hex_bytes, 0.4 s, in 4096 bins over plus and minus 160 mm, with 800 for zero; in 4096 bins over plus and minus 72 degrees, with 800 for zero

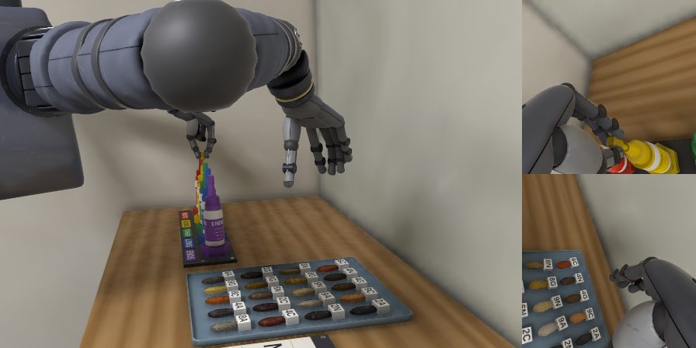R 68 158 856, 0 100 0, 57 0 82, 96, tips 15 -12 123, 21 106 124, 4 106 125, -13 107 122, -28 104 102. L -165 199 1437, 1 100 0, -83 1 -55, 5, tips 15 -35 124, 24 -54 126, 6 -55 125, -10 -42 56, -22 -41 52. Base. Camera 395, -1 18 98, 100 5 0

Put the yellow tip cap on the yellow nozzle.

8008008008008008000008008008008008008008008008008008008008008008007FF7FE87F800800800FFF800800800800800800800800800800800800800800800800800800
